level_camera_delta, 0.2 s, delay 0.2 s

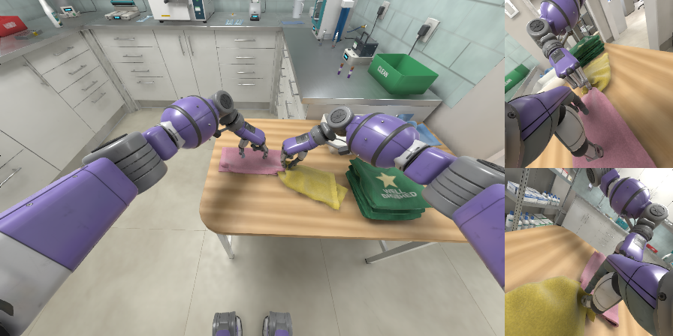R 127 474 387, -14 99 0, -99 -14 -1, 0, tips 15 37 123, 16 55 124, 7 45 63, -10 43 56. L 5 468 429, 1 100 0, -100 1 7, 43, tips 15 -7 125, 15 -87 125, 6 -43 75, -10 -40 66. Base. Head 0 52. Camera 1309, 0 78 62, 100 0 0

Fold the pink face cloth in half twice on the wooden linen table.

R501499500500500513500t501508497i502492497m500499501r500500500 L504517500500500500501t500500500i500500500m500500500r500499500 B500500500
